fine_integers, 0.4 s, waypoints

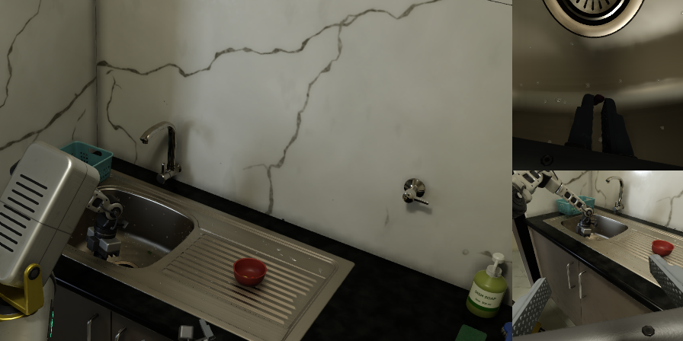R 348 -67 1080, -8 97 -22, 96 14 26, 110. L 191 597 735, -18 -14 -97, 52 -85 2, 11. Camera 223 -1062 2021, 21 85 -48, 98 -19 10
34776,-6708,108041,-11321,-16251,-12124,11000,19123,59685,73502,29256,8250,-3222,1080

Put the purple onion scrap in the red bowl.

34777,-6726,108023,-11321,-16248,-12124,11000,29514,54947,85445,29951,7445,-448,816
